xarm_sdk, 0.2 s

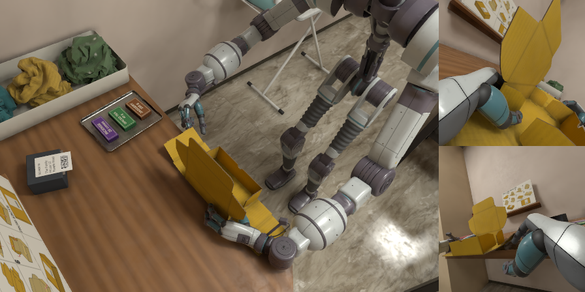R 593 -263 793, 30 86 -41, 82 -1 57, 34, tips 21 20 153, 21 96 155, 9 54 93. L 736 54 798, -25 -89 -39, -89 37 -26, 44, tips 29 -29 152, 30 -95 154, 6 -93 154. Base. Camera 1148 366 1895, -43 -38 -82, -76 64 10
right.set_servo_cartesian([593.3, -262.9, 792.9, 126.2, -45.4, 133.3])
right.set_gripper_position(245)
right.move_thumb(21.4, 20.0, 153.3)
right.move_index(21.2, 95.6, 154.5)
right.move_middle(9.0, 53.9, 93.3)
left.set_servo_cartesian([736.0, 54.0, 798.0, -146.0, -62.1, -143.2])
left.set_gripper_position(316)
left.move_thumb(28.8, -28.9, 152.3)
left.move_index(30.1, -94.5, 154.4)
left.move_middle(6.1, -92.6, 153.9)
base.move(0.0, 0.0, 0.0)

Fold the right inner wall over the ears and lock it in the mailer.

right.set_servo_cartesian([598.5, -242.9, 825.6, 125.2, -41.8, 135.5])
right.set_gripper_position(247)
right.move_index(21.3, 96.0, 154.5)
right.move_middle(9.0, 53.9, 93.4)
left.set_servo_cartesian([735.4, 53.5, 791.8, -146.1, -61.7, -143.2])
left.set_gripper_position(330)
left.move_thumb(21.8, -24.8, 153.3)
left.move_index(30.1, -91.1, 154.1)
left.move_middle(6.0, -91.9, 153.9)
base.move(0.1, 0.1, 0.0)
